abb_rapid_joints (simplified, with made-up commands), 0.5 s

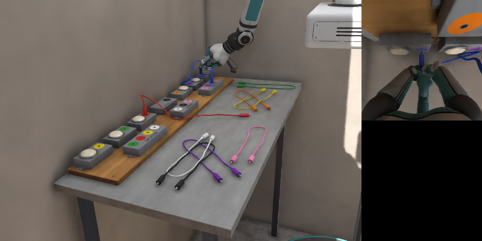R joints 43 69 84 -66 -36 -4, 669 -391 86, 79 -1 -61, 50 57 65, 20, tips 0 22 113, -5 5 130, 5 8 144, 15 -17 85, -10 -2 144. Torso joints 884. Base. Camera 78 1074 473, 41 -83 -38, -91 -42 -5
MoveAbsJ [43.5,68.9,83.8,-65.8,-36.2,-3.8], v10, fine, tool0;
g_MoveTo 20.1;
Set_thumb [0.0,21.8,113.4];
Set_index [-5.3,4.9,130.4];
Set_middle [4.7,8.2,143.9];
Set_ring [15.4,-17.0,85.3];
Set_little [-10.2,-1.8,144.3];
Set_torso [883.8];
Set_base [0.0,0.0,0.0];

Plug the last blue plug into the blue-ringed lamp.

MoveAbsJ [43.8,70.4,82.8,-65.7,-37.3,-4.1], v20, fine, tool0;
g_MoveTo 17.4;
Set_thumb [0.0,24.3,110.5];
Set_index [-15.6,4.5,119.2];
Set_middle [-1.6,4.0,139.8];
Set_ring [12.3,-16.6,93.0];
Set_little [-3.6,3.6,139.0];
